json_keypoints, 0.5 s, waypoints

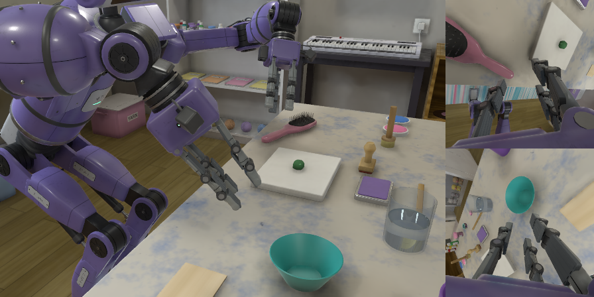R 703 -371 882, 55 25 -80, -69 -41 -60, 30. L 591 136 846, 10 -48 -87, 49 -74 46, 56. Camera 923 -891 1185, -40 83 -40, 90 43 0
{"right": {"points": [636.8, -400.4, 977.8, 719.8, -360.5, 897.0, 685.6, -381.0, 867.1]}, "left": {"points": [579.7, 193.4, 950.7, 610.3, 108.0, 863.3, 572.6, 164.4, 828.4]}}

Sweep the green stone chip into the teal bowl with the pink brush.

{"right": {"points": [676.5, -393.0, 941.5, 758.0, -382.8, 850.5, 715.3, -387.7, 825.3]}, "left": {"points": [589.1, 144.8, 934.9, 625.8, 125.1, 816.1, 555.4, 154.3, 814.0]}}
